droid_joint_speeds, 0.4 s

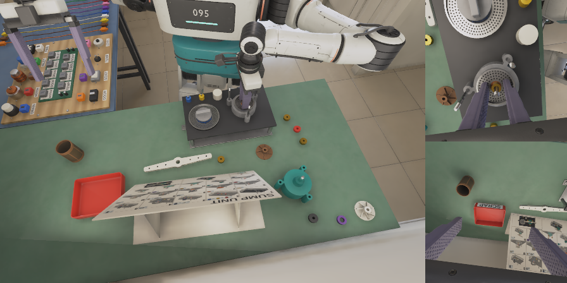R joints 151 75 -112 117 -72 91 -154, 418 -321 1125, 46 14 -88, -30 95 0, 128. L joints 101 50 -89 140 -78 91 21, 278 166 918, 0 1 -100, -94 -34 -1, 28. Torso joints 304. Base. Camera 769 166 1572, -43 -11 -90, -18 98 -3

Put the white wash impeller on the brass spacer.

[0.00, 0.00, 0.00, 0.00, 0.00, 0.00, 0.00, 0.00, 0.15, -0.01, 0.17, -0.08, 0.29, 0.11, -0.04, 0.78, 0.000, 0.000, 0.000, 0.000]
